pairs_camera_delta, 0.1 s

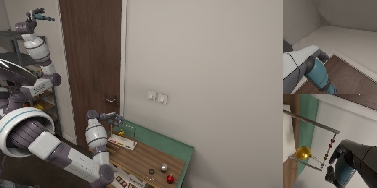R -152 239 1297, 89 42 -18, 36 -40 85, 0, tips 24 42 133, 27 69 136, 9 55 82. L -759 -640 1284, 61 -41 68, 73 63 -27, 119, tips 21 14 152, 30 -130 154, 6 -130 154. Base. Camera 1016, 7 -90 -43

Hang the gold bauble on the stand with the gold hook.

R: position x=+0 y=+1 z=+1 thumb thumb_x=+1 thumb_y=+3 thumb_z=-1 index index_x=+0 index_y=-3 index_z=-1 | L: position x=+0 y=+0 z=-1 thumb thumb_x=+0 thumb_y=+0 thumb_z=+0 index index_x=+0 index_y=+0 index_z=+0 middle middle_x=+0 middle_y=+0 middle_z=+0 | base forward=+0 left=+0 turn_left=+0.0
